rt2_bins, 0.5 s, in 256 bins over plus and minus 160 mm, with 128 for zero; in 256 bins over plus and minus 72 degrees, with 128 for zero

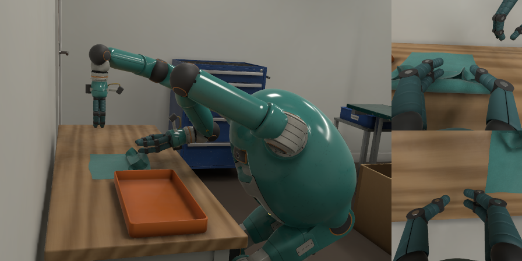R 626 -183 93, 0 -1 -100, -1 100 -1, 25, tips 0 -22 145, 12 21 147, -12 20 147. L 494 -26 54, 98 0 -19, 0 -100 -1, 50, tips 0 34 146, 12 -33 147, -12 -33 147. Base. Camera 683 1328 422, -26 -94 -22, -97 25 7

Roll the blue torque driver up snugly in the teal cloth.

0 128 128 128 128 128 128 204 128 128 128 128 128 128 128 128 128 134 127 116 128 129 128 153 128 128 128 128 128 128 128 128 128 128 128 128
